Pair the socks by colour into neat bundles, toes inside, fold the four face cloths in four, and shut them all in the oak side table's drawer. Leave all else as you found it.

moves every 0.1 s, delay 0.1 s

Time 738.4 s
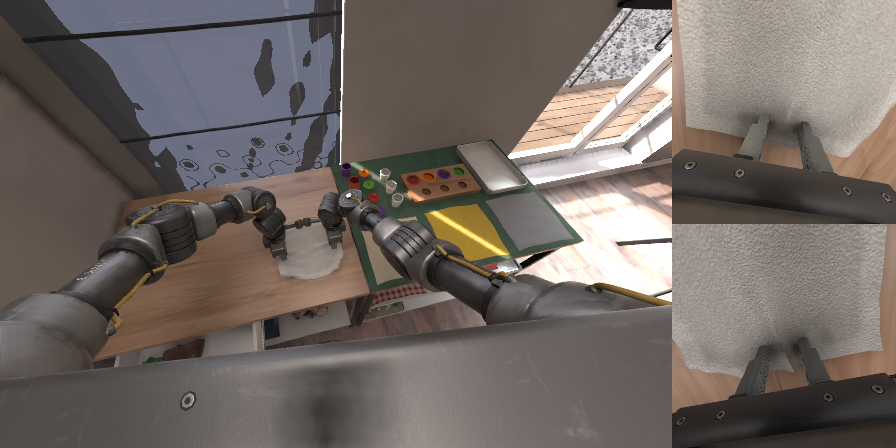C557 R495702360501600501477499597035e537615308 L449702348500600500523500403035e415600310 E494557

R500501500500500500496 L500501500500500500496
hold
R500501500500500500497 L500501500500500500497
hold
R500501500500500500496 L500501500500500500496
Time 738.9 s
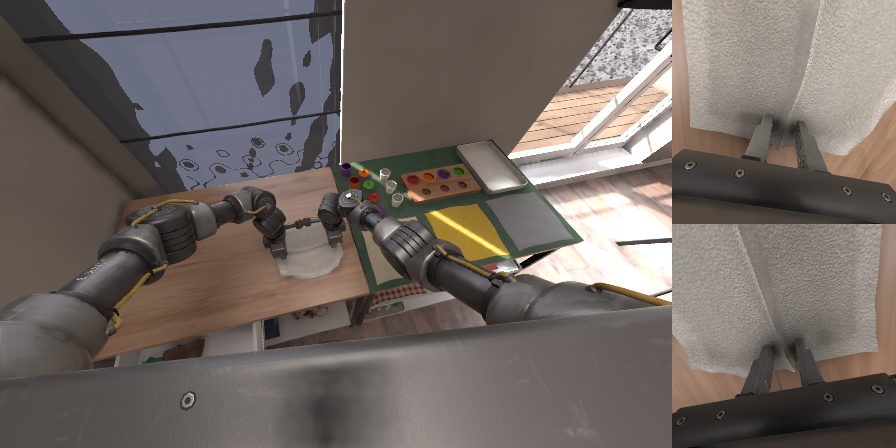C557 R495702360501600501477499597028e537615308 L449702348500600500523500403028e414600310 E494557

hold
R501501500500500500497 L500501500500500500497
hold
hold
R500501500500500500496 L500501500500500500496
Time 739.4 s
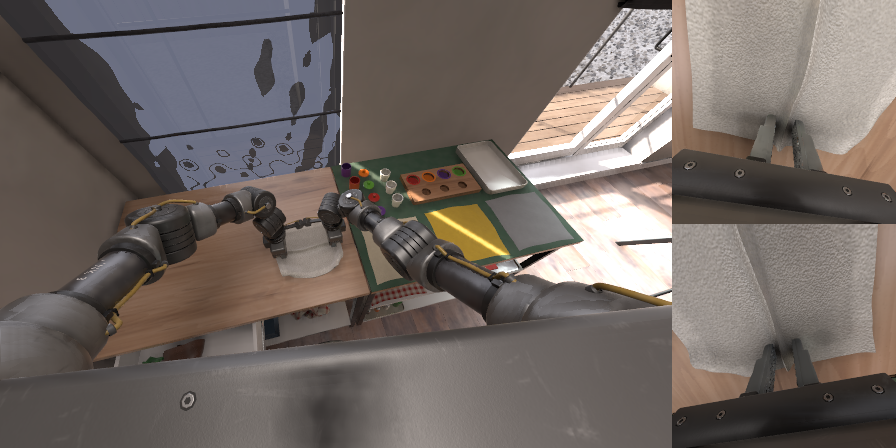C557 R495702360500600501477499597022e538615308 L449702348500600500523500403022e414600310 E494557

hold
R500501500499500500491 L499501500500500500491
R500501500499500500491 L499501500500500500491
R500501500500500500495 L500501500500499500495
R500501500500500500495
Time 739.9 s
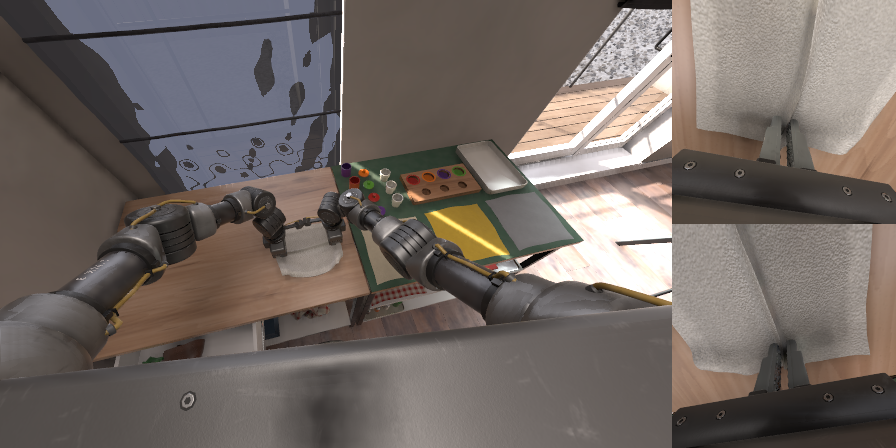C557 R495702360500600500477500597005e537615308 L449702348500600500523500403004e414600310 E494557

hold
hold
R501499500 L500499500
R501496500501501500500 L500496500
R500491500 L499491501501501501500
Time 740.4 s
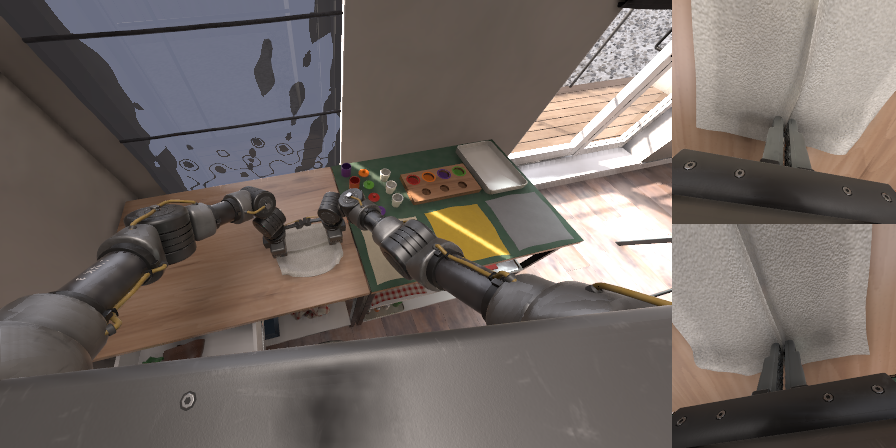C557 R495701360500600501477499597005e538615308 L449701348500600500523500403004e414600310 E494557

R500487500501500500500 L499486501
R499483500502500501500 L500482501502500501500
R499481500502500501500 L500480500502500500500
R499479501502500501500 L500479501502500500500e488488504
R500479501e502502499 L499479501502500501500
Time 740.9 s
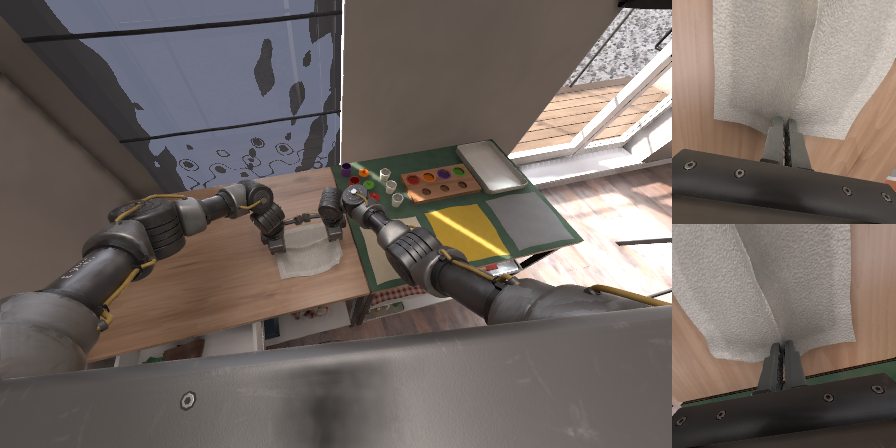C557 R495692360499600504478496597005e541619305 L449692348499600504522504403004e408596311 E494557

R500479501502500500500e501502498 L500480501502500501500
R500479502502500500500 L500479501502500501500
R500479501502500501500 L499479501502500500500
R499479501503500501500 L499479502502500500500
R499479501 L500479502503500501500
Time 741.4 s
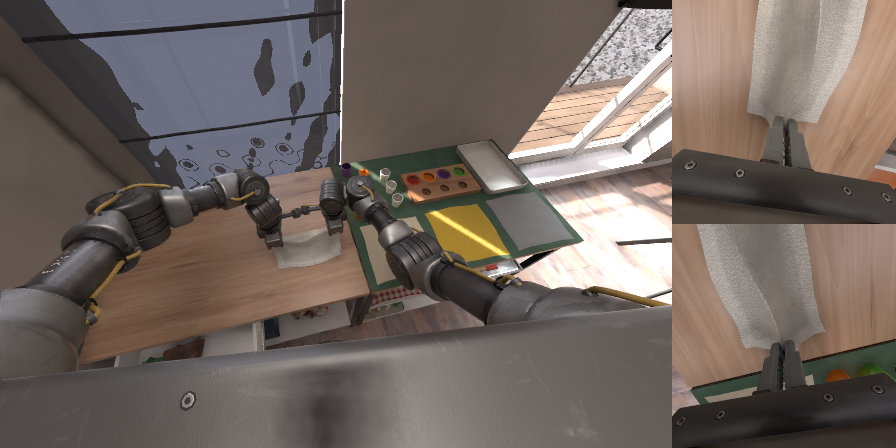C557 R495682361498600508478492597005e540620303 L449682349498600507522508403004e404590312 E494557

R499479502502500500500 L500479502503500501500e494484506
R500479502503500500500 L500479502e495479508
R500480502503500501500 L499479502502500501500e496477508
R500482502502500501500 L500482501502500501500e497481506
R499484501502500500500 L500485501502500501500e497484505
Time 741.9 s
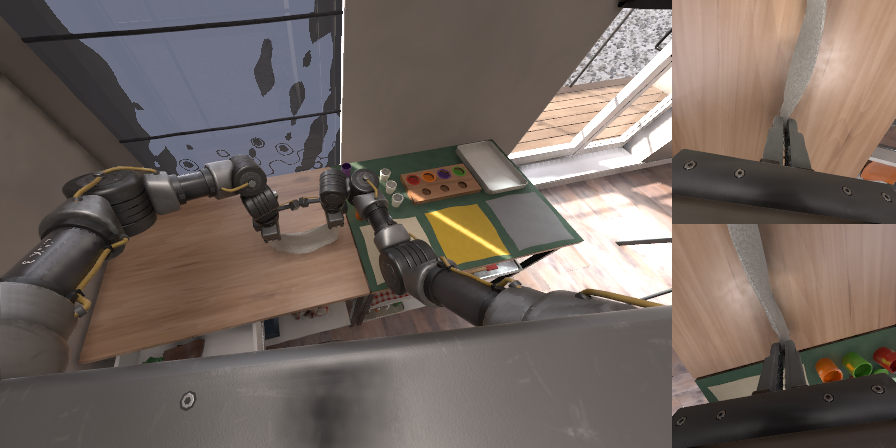C557 R495672362497599512478488597005e535621300 L449672350497599512522512403004e401581316 E494557

R500489500 L500489501501500500500
R500493501 L499492501501500500500
R501496501
hold
hold
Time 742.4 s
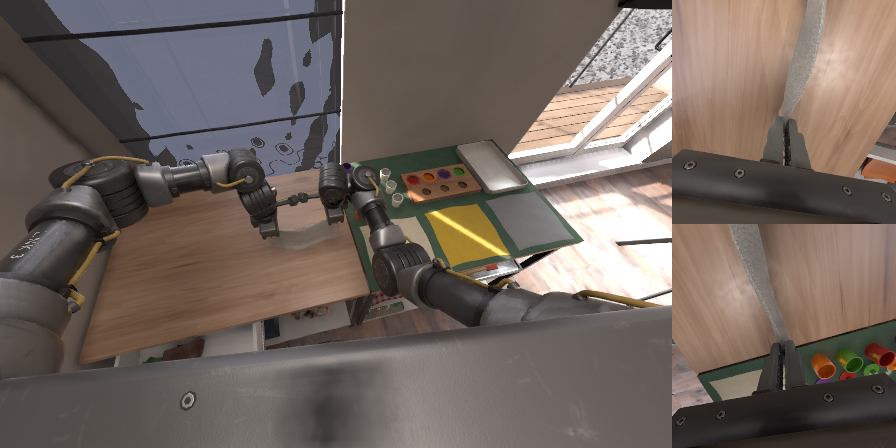C557 R495668362497599513478487597005e532620299 L449668351497599513522514403004e400578316 E494557

hold
hold
hold
hold
hold
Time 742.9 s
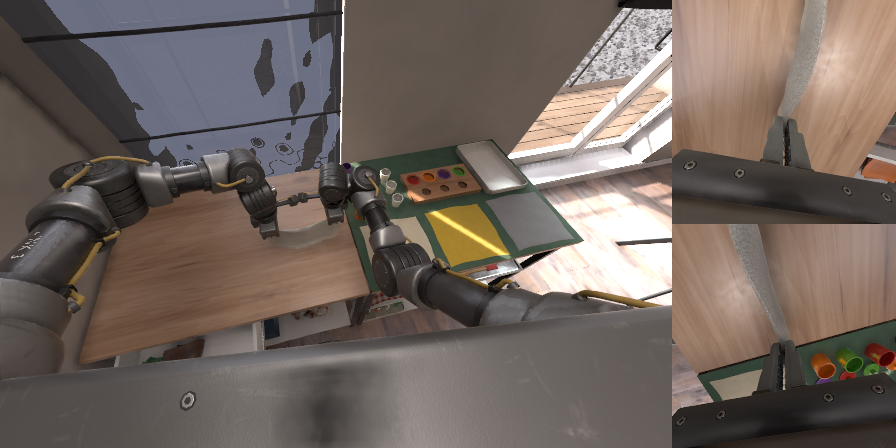C557 R495668362497599513478487597005e532620299 L449668350497599513522514403004e400578316 E494557

hold
hold
hold
hold
hold
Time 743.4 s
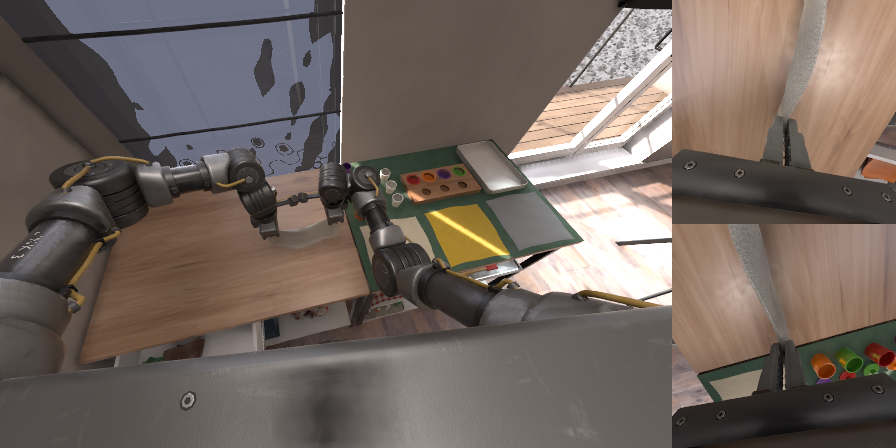C557 R495668362497599513478487597005e532620299 L449668350497599513522514403004e400578316 E494557

hold
hold
hold
hold
hold
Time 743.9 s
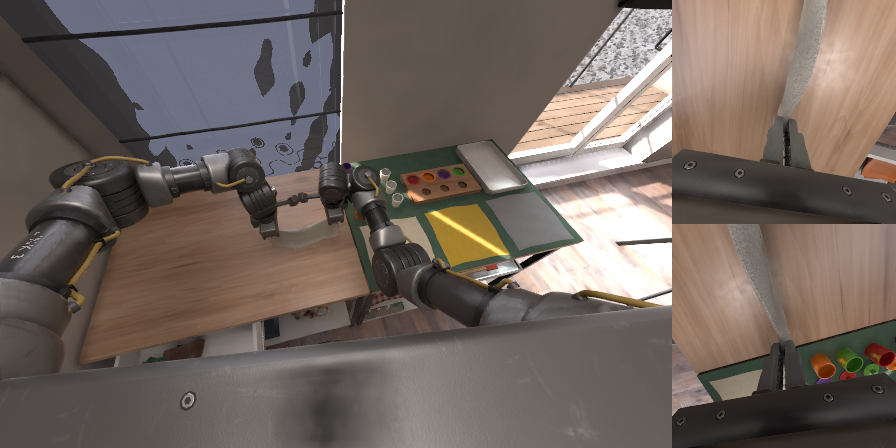C557 R495668362497599513478487597005e532620299 L449668350497599513522514403004e400578316 E494557

hold
hold
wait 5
R500503498501500501500 L501502498
R501506496502500501500 L501506496501500500500
R503510493502500501500e511512489 L501510493502500501500
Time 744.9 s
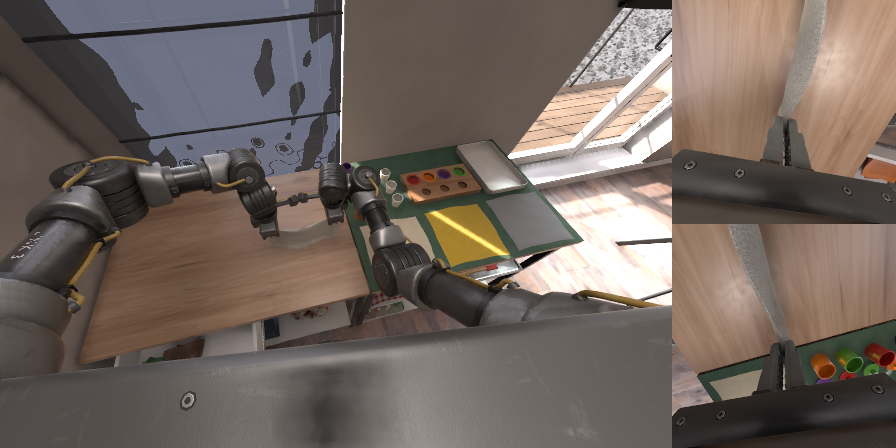C557 R495669362497599514478486597005e534622298 L449669350497599513522514403004e400579316 E494557

R504513491503500501500e514514488 L501513490503500501500
R505516488504500501500e518516486 L503515487504500500500
R506516485504500501500 L503517484504500500500
R505515482505500502500 L504515482505500501500
R505514480505500502500 L505514479505500502500
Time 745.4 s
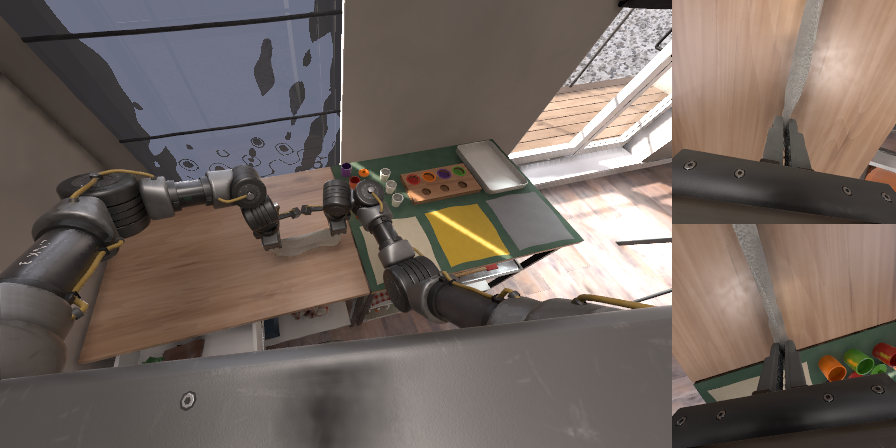C557 R497676356495598520478480596005e542629291 L450676344496598519522519404004e399585313 E494557

R505513478505500501500 L505511478506500501500
R505512477505500501500 L506512477505500501500
R505512478505500501500 L505512478505500501500
R505513480505499502500 L505513479505501502500
R505514480505500502500 L505514480505501502500
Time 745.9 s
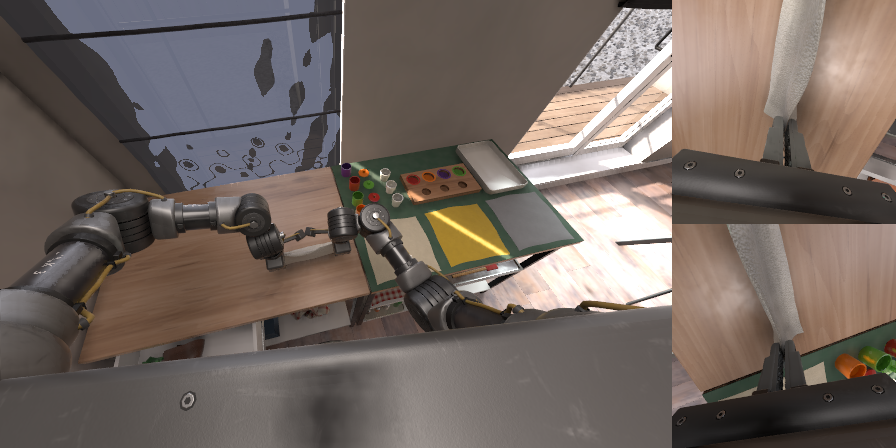C557 R499682345494596529479471593005e557635283 L452682333494596528522528407004e400593310 E494557

R505515480505500502500 L505515480505500501500e507514494
R505515480505500501500 L505515480505500501500
R505515480505499501500 L505515480505500501500
R504514480505500502500 L505515479505500501500
R504514480504500502500 L505514480506500501500
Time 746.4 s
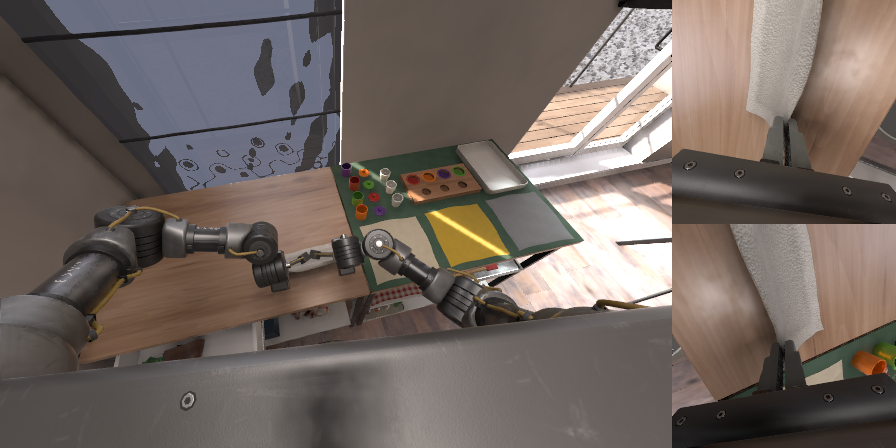C557 R502690335492592537479462590005e575633285 L455690323492593536521537409004e403601306 E494557

R505514480504500501500 L505514480505500501500
R505514480505499501500 L504514480505500501500
R505513482505500501500 L503513482505500501500
R504511485504500501500 L503510485504500501500e509511493
R502508488 L503507489503500501500
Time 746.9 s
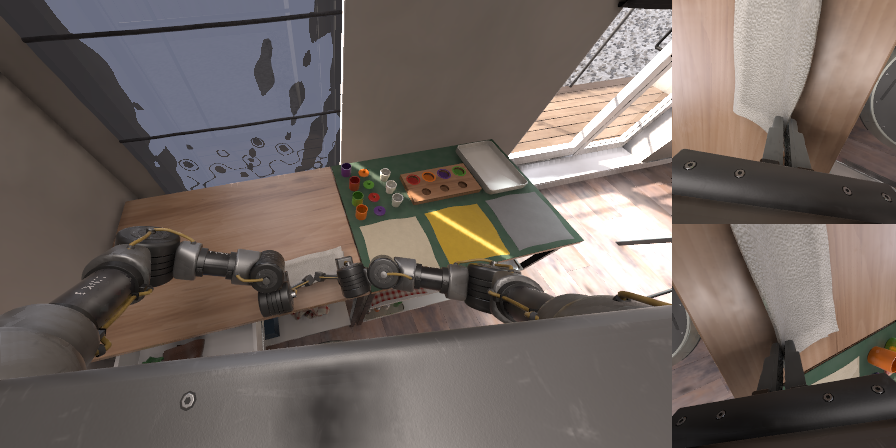C557 R504697325490589545480454587005e583627294 L457697313490589544520545413004e406609301 E494557

R502505492501500501500 L502505493
R501503496 L501503496
hold
L500500500
hold
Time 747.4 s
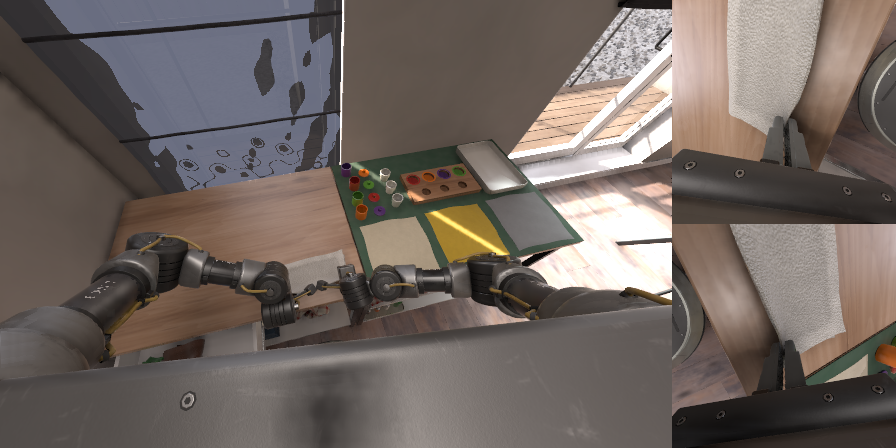C557 R504699322489588546481453586005e584626295 L458699310490588545520547414004e408611300 E494557

hold
R500499499501500500510 L500499500500500500510
R500499499501500500519 L500499500500500500520
R500499500 L500499500
R500499501
L500499500
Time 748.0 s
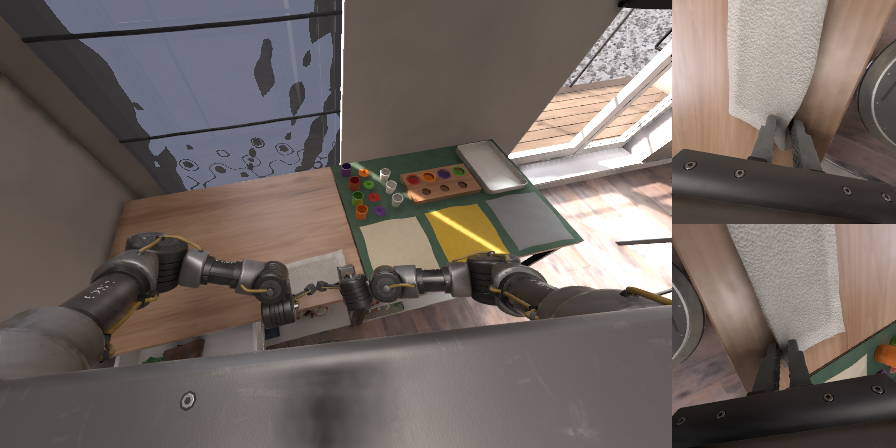C557 R504698322489588547481452586024e584625296 L458698310490588545520547414024e408611300 E494557

hold
hold
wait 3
R500496496498499499500 L501496496498500500500
R501492493495499498500 L502492493496500499500
R501487491493500498500 L502487491494500498500e499501499
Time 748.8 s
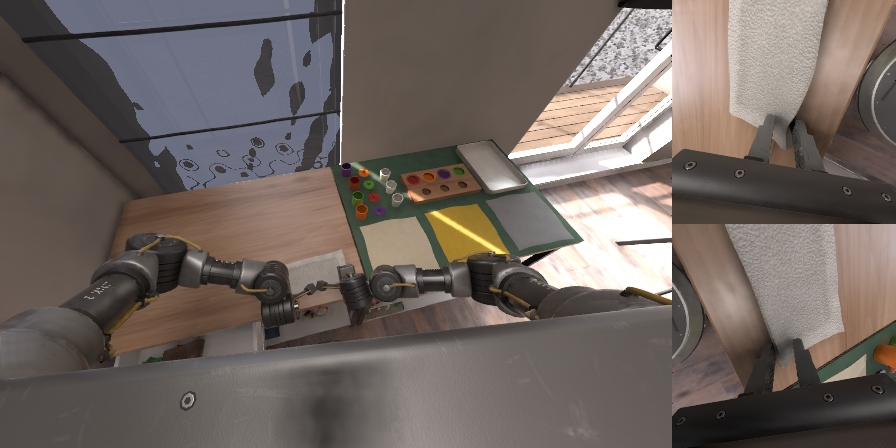C557 R504697321489589545480454586024e584628291 L458697309490589544520545413024e407612298 E494557

R501484491492500498503e489527453 L502484491492499498503e503493507
R500480495491500498500e474530442 L502480495491499498500e505485515
R500477501492500498500e455529437 L500477500492500499500e504477520
R500476508493500497504 L498475507493500499503e501469525
R499475514494500497500 L496475513493500499500e498461527
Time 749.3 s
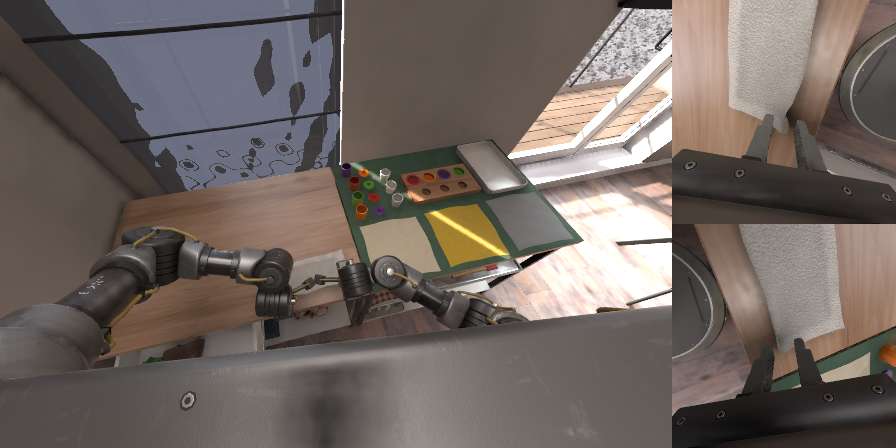C557 R504688319492595531478468592031e567642263 L458688307493595532521533408030e408603306 E494557

R498480513495501498500 L496480514495500499500e496465522
R498489508497501499500e476501490 L498489509497500499500e497480512
Re503501499
Re515501502
Re514500502
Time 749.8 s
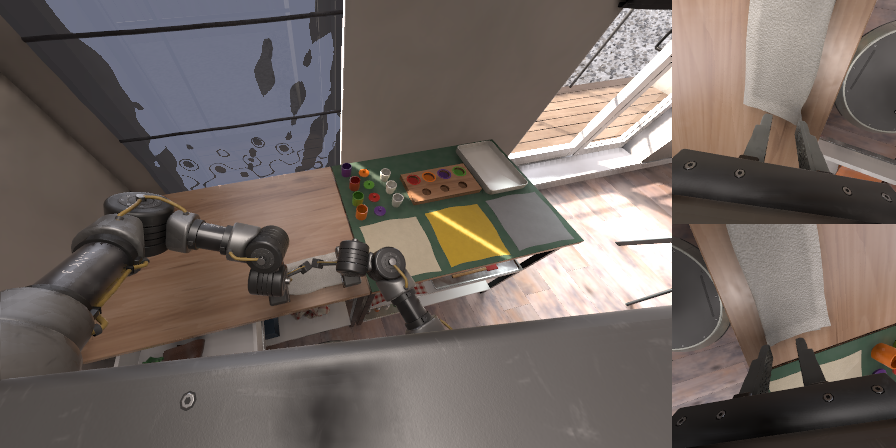C557 R504682323494597525478474594031e556643256 L457681311494596526522527406030e407594311 E494557

R500499502500500500503e511500502 L500500501500500500503
R497492511498500499500 L497494510498500500500e497484508
R495485520496500499500 L495487520496500499504e495467515
R493484522496500499500 L494485523496500499500e492467513
R495489518497500499500 L495489518497500499500e492480506
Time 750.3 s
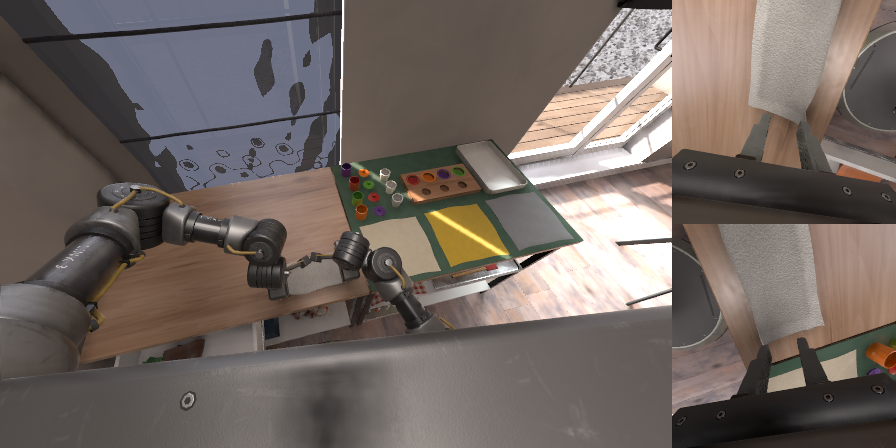C557 R503678328495597522478478595034e549642259 L456678317495597523522524405034e405585316 E494557

R498494510 L497494509
R500497503 L500497504499500500500
hold
L501500500
hold
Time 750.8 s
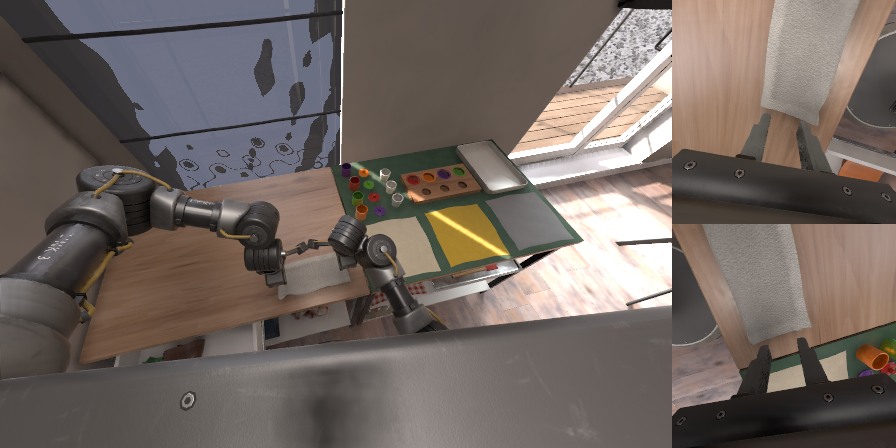C557 R502676332496598520477480595034e546641262 L455676320495598520522521405034e404582316 E494557

R500500500 L500501500500501500500
R502499500 L501500500500503500500
R505498500500501501500 L503500500499506501503
R508497500500502501500 L505500501499509501500
R511496500 L506501502498512501506
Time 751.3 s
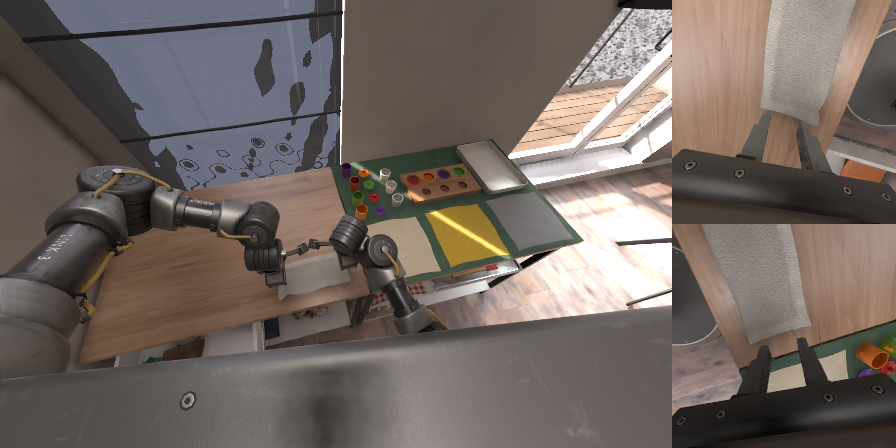C557 R504675332495598520478479595034e547641260 L456676320495598520516520403034e405582316 E494557

R513496500501503500500 L507501503497515502500
R514495500501503501500 L508501503497517502503
R515495500500503501500 L508502503498518502500
R515495500500503501500 L508502503498518502503
R515495499500504500500 L508503503497517502500
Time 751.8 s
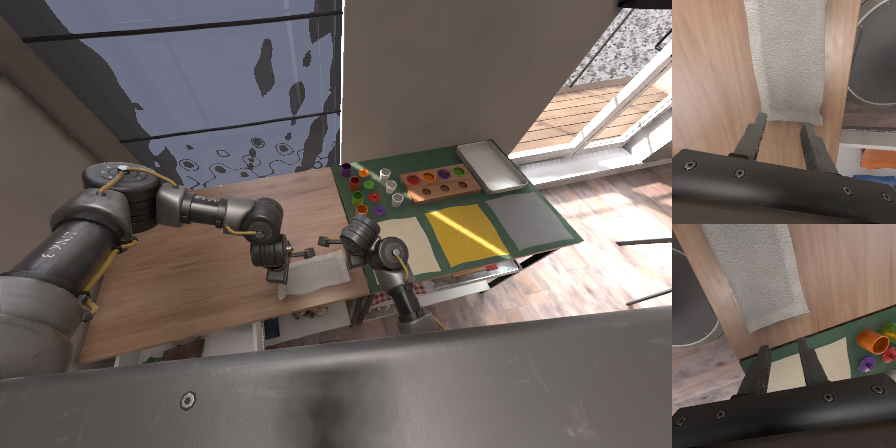C557 R510673332495598521483479596034e547642257 L460677322497599517488516402046e407581318 E494557

R515495499500504500500 L509503503497517502503
R515495500501503501500 L509504503497517502500
R515495500501503501500 L509504504497518502503
R515495500500503501500 L509504503497517501500e511496504
R515495499500503500500 L509504503498517501504
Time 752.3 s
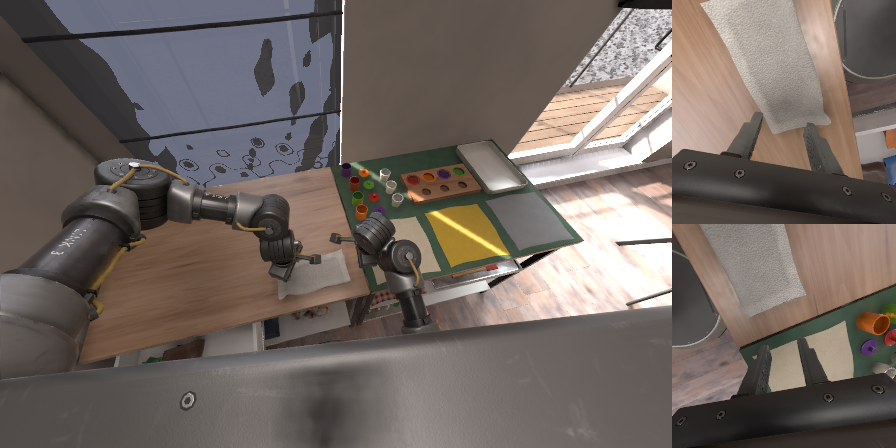C557 R518670332495597522489478597034e546642253 L464679323498599512458510410052e412580319 E494557

R514495499500503500500 L509504503498517502500
R515495500501503501500 L509504503497518502500
R515495500501503501500 L510504504497518501500
R515496499500503501500 L511505504497517501505
R514495499500503501500 L512505504498517501500
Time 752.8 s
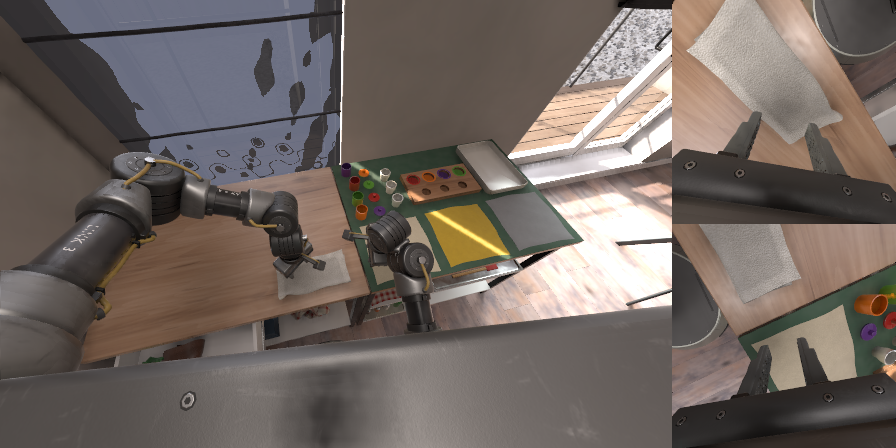C557 R526668331494597523495477597034e545642250 L469681325499600508432505427061e418580321 E494557

R515495500500504501500e504501497 L513506504498518500503
R515495500501504500500e506501498 L514506504498518500500
R516496500500503500500e503501498 L515507505498517500500
R515495499500503501500e500500497 L513509504498517500500
R515495499500504501500e503501498 L511511503497517500505
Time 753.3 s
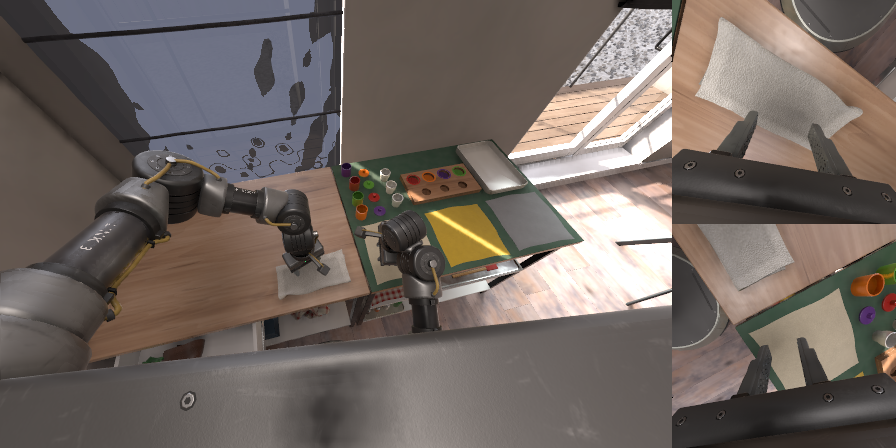C557 R533666331494597523501477597034e545642249 L476684327500600504413502451064e427580321 E494557

R514495499500505501500 L509512503497518500500
R514496499500504501500 L507514502498516500500
R512496499500504501500 L504516501499512500500
R510497499500503500500 L501516500499507500500
R507498499500502500500 L499515500
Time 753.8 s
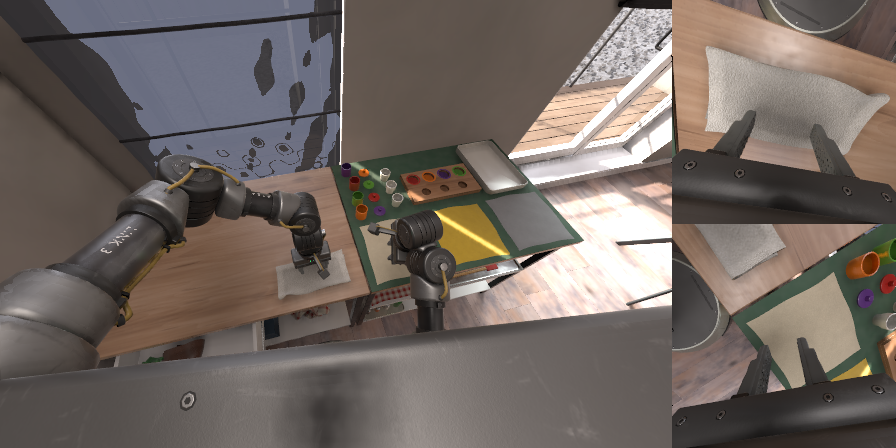C557 R540663331494597524508477597034e545642248 L480691328500600500403500475069e433583320 E494557

R504499500500501500500e506501500 L500512500500501500500
L500507499
R501499500
hold
hold
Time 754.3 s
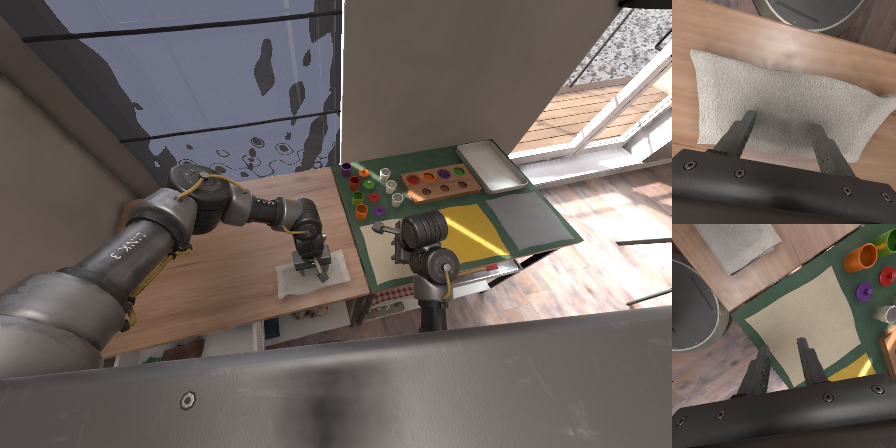C557 R542663331494597524510477597034e547643248 L480696328500600499403500477069e434586319 E494557

hold
hold
L500504500500500500503
L501509500
L501511499501500500500
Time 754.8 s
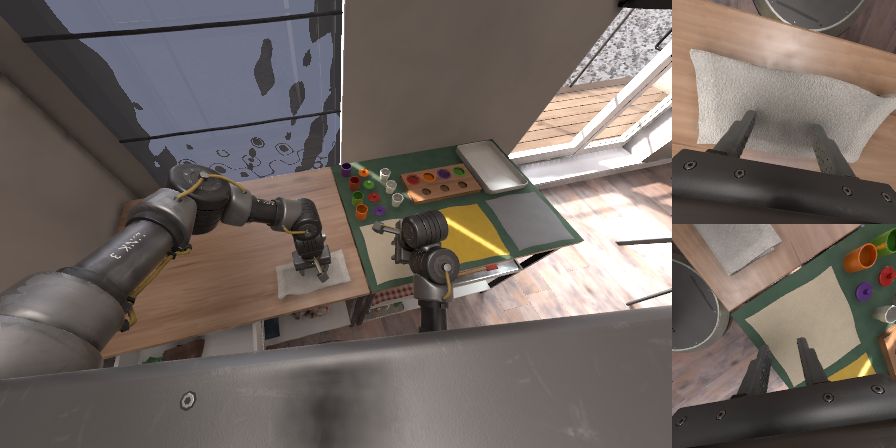C557 R542663331494597524510477597034e547643248 L479697328500600499403500477069e435587319 E494557

L501510499
L500507499
hold
L500500500
hold
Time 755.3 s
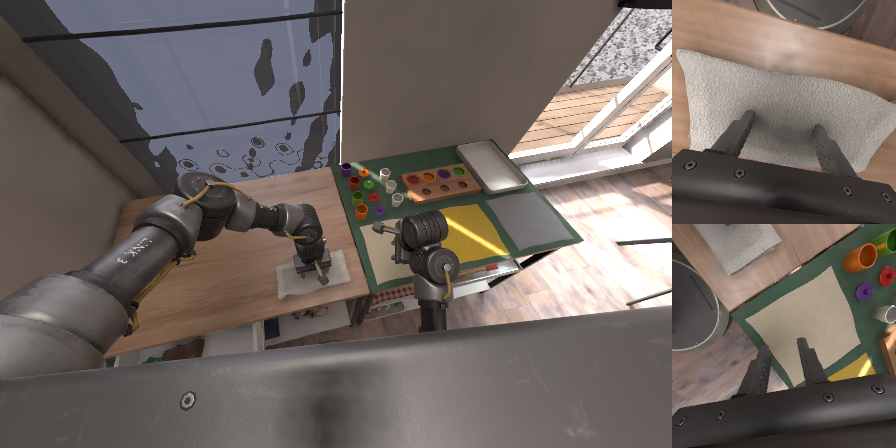C557 R542663331494597524510477597034e547643248 L480700328500600500403500477072e435589318 E494557

hold
hold
hold
L500502500
L500503500
L500503500
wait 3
L500501500
L500502500
hold
hold
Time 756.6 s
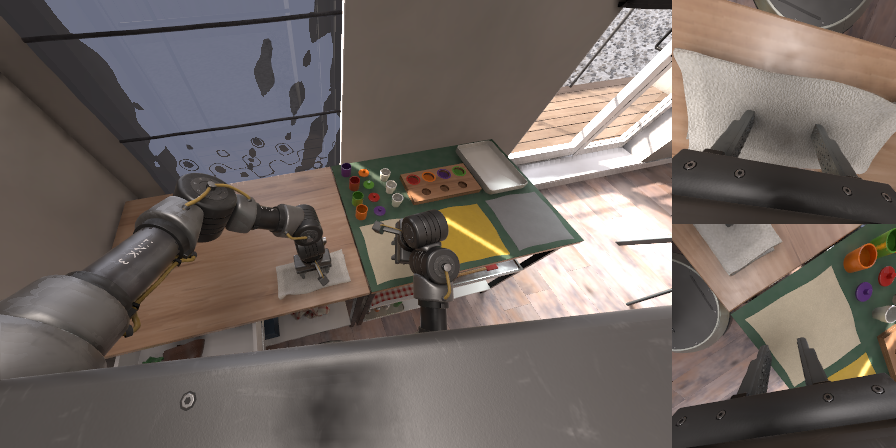C557 R542663331494597524510477597034e547643248 L480701328500600500403500477072e436590318 E494557

hold
L500501500500500500493
hold
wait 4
L500501500500500500496
hold
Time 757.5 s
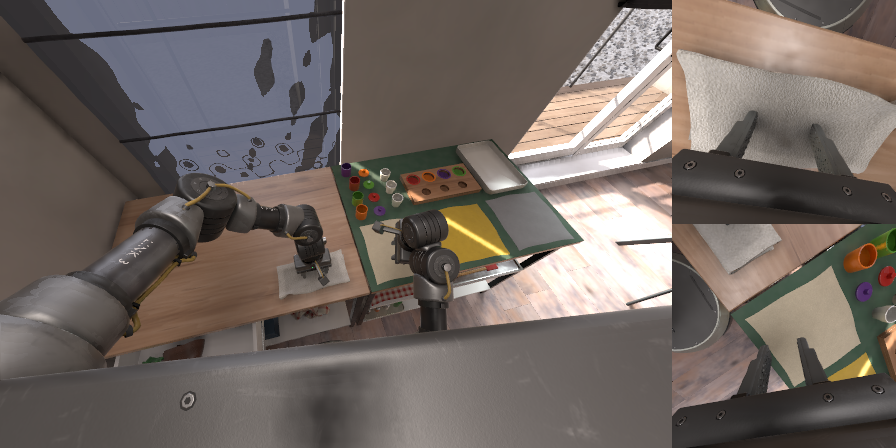C557 R542663331494597524510477597034e547643248 L480701328500600500403500477062e436590318 E494557

hold
hold
L500501500500500500494
hold
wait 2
L500501499500500500495
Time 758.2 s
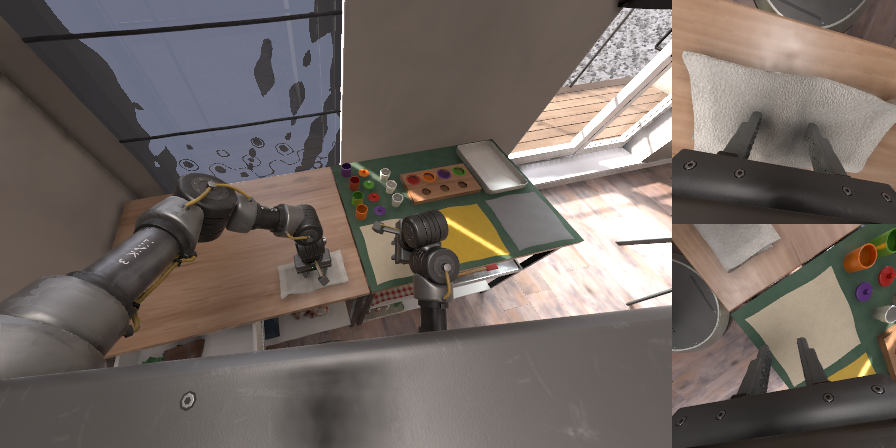C557 R542663331494597524510477597034e547643248 L480701328500600500403500477056e436590318 E494557

hold
hold
hold
L500502500500500500495
hold
hold
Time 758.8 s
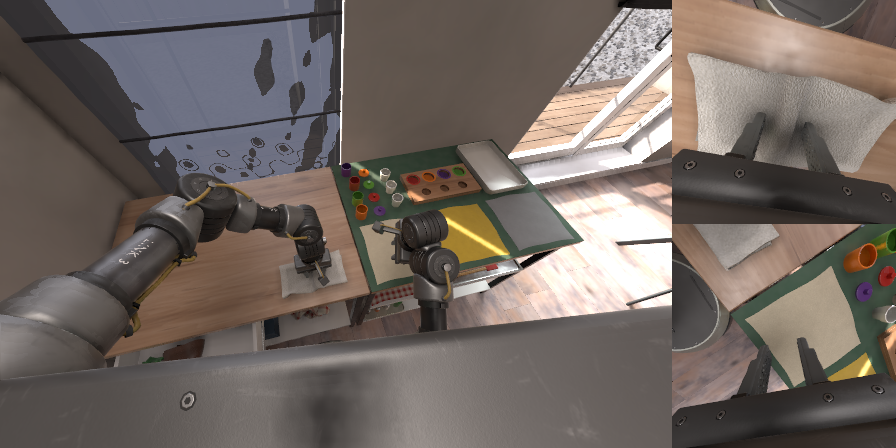C557 R542663331494597524510477597034e547643248 L480701328500600501403500477047e436590318 E494557

L499501499
L499501499500500500495
hold
L500501500
hold
L500501500500500500494
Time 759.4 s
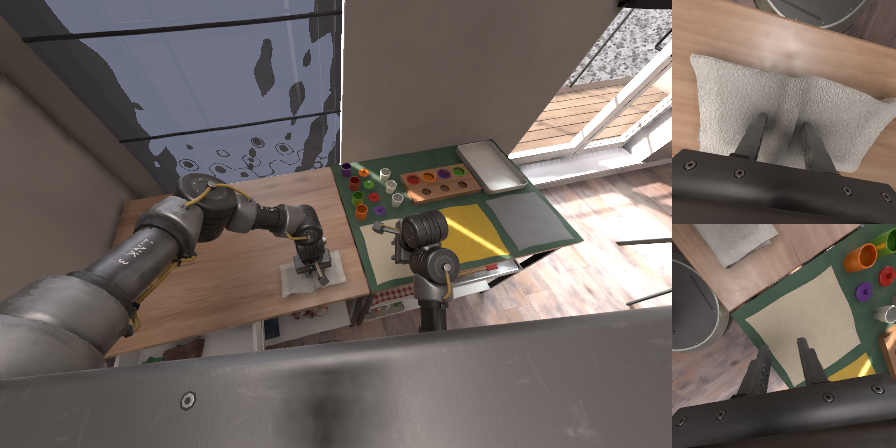C557 R542663331494597524510477597034e547643248 L480701328500600501403500477042e436590318 E494557

hold
hold
hold
L500501500500500500495
hold
hold
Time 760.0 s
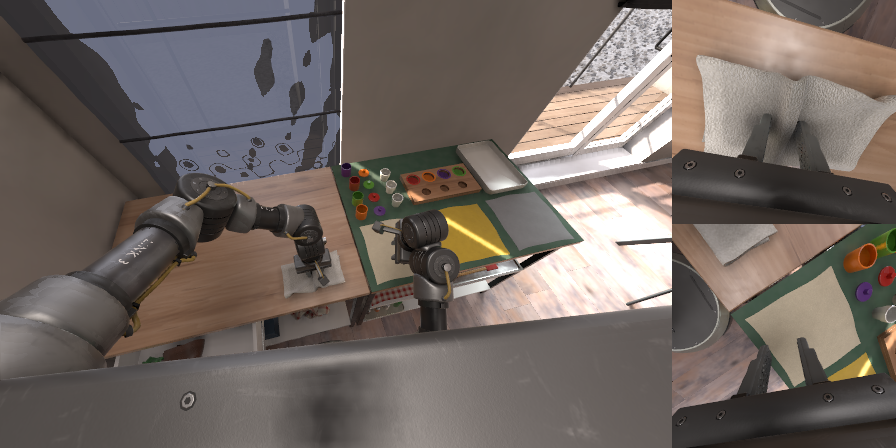C557 R542663331494597524510477597034e547643248 L480701328500600501403500477032e436590318 E494557

hold
L500502500500500500495
hold
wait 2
L500501499499500500494
hold
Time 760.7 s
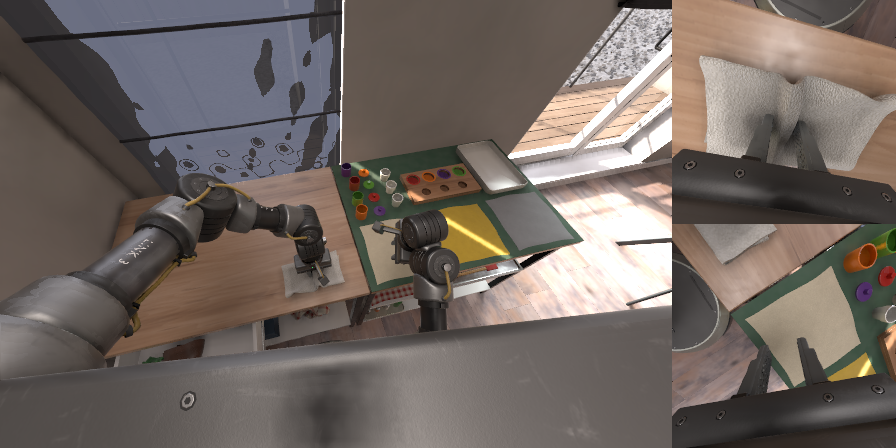C557 R542663331494597524510477597034e547643248 L480701328500600500403500477022e436590318 E494557

L499502499500500500500
hold
L500502499500500500495
hold
hold
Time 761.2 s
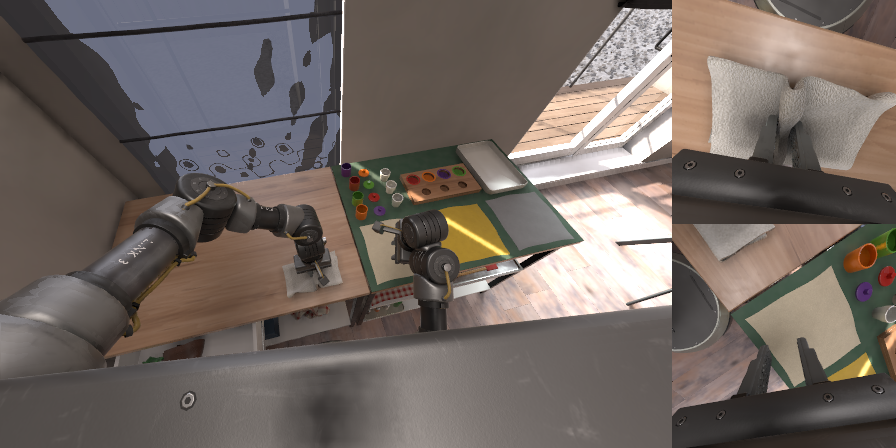C557 R542663331494597524510477597034e547643248 L480701328500600500403500477018e436590318 E494557

hold
L500502500500500500491
L500502500500500500491
L499502500500500500493
L499502499500500500493
L499502499500500500494
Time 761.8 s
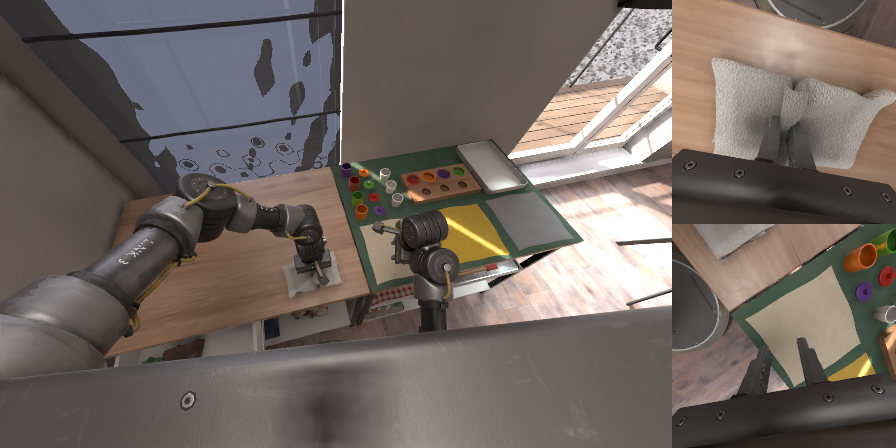C557 R542663331494597524510477597034e547643248 L480701328500600501403500477011e435590318 E494557

L499502499500500500494
L499502500499500500494
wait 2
L500502499
hold
L500501499
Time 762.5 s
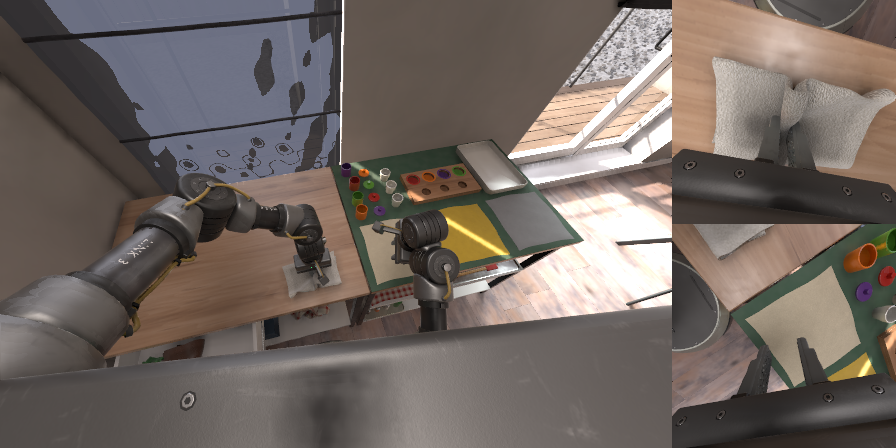C557 R542663331494597524510477597034e547643248 L480701328500600500403500477011e436590318 E494557

L500498499
L499494499
L499487500
R500500500 L500481500
L500475500
L500472499
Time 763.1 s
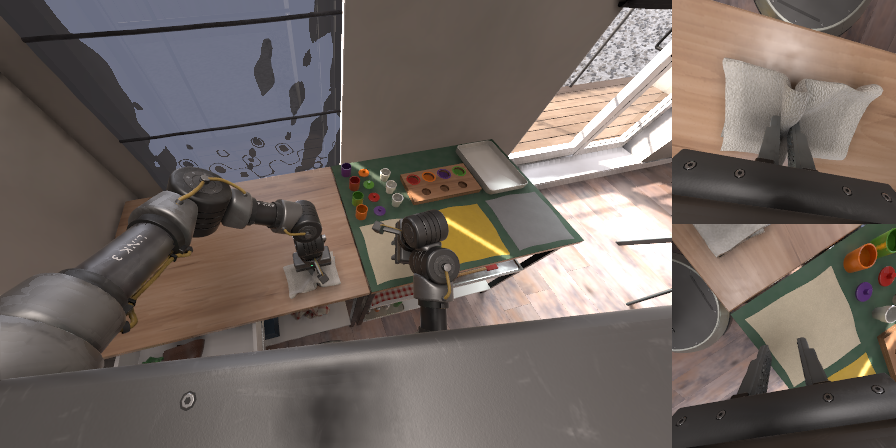C557 R542663331494597524510477597034e547643248 L480695328500600500403500477010e433585320 E494557

L500470500
L499470499
L497468498500498500500
L496467497500496500500
L494468497500494500500
